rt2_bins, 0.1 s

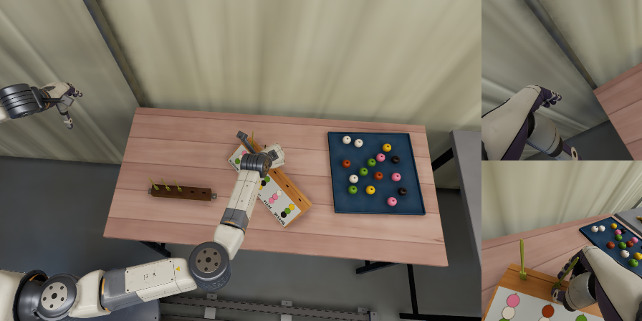R 549 -717 87, 25 19 -95, 52 -85 -3, 8, tips 15 30 124, 16 63 125, 7 44 73, -10 40 64, -21 39 58. L 616 -108 306, 0 0 -100, -100 0 0, 96, tips 15 12 123, 21 -106 124, 4 -106 125, -13 -107 122, -28 -104 102. Base. Camera 56 -646 1151, 41 2 -91, 0 -100 -2

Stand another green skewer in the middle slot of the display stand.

0 123 129 136 128 127 135 235 128 128 128 128 128 128 128 128 128 128 128 128 128 128 128 128 128 128 128 128 128 0 128 128 128 128 128 128 128 128 128 128 128 128 128 128 128 128 128 128
